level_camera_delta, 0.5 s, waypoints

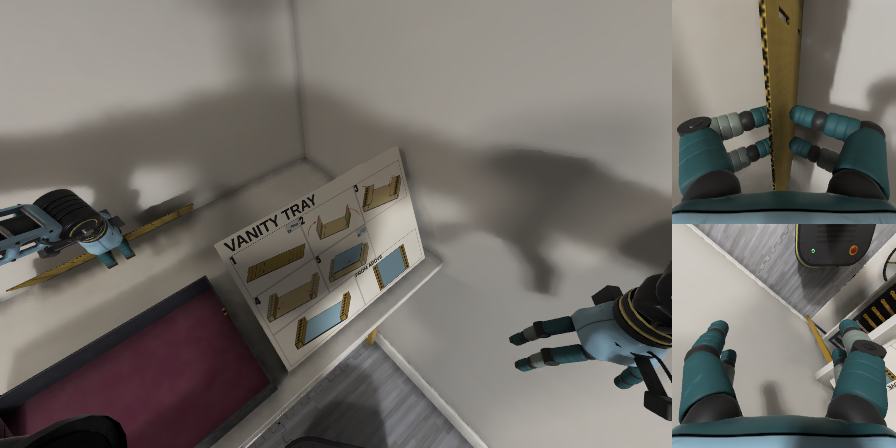R 341 447 129, 0 100 0, -99 0 17, 112, tips 19 -66 131, 19 66 131, -19 66 131, -19 -66 131. L -525 541 418, -34 85 40, -55 -52 65, 9, tips 19 12 109, 19 -13 109, -19 -13 109, -19 13 109. Base. Head 10 49. Camera 619, 0 75 66, 100 0 0

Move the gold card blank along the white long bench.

R500500500t500500500i500500500m500500500r500500500 L490487511500500500491t500496499i500505500m500505500r500491500 B500500500
